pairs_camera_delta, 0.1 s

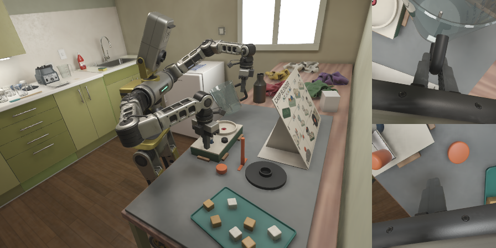R 89 92 901, 12 87 47, 65 29 -70, 0. L 316 -193 1184, 1 86 50, 38 -47 80, 15. Base. Camera 1589, -12 -88 -47

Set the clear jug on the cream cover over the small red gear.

R: position x=+0 y=+0 z=+0 | L: position x=-19 y=-7 z=-18 rotation rx=-5.9 ry=-18.3 rz=-5.9 grip=-15 | base forward=+0 left=+0 turn_left=+0.0
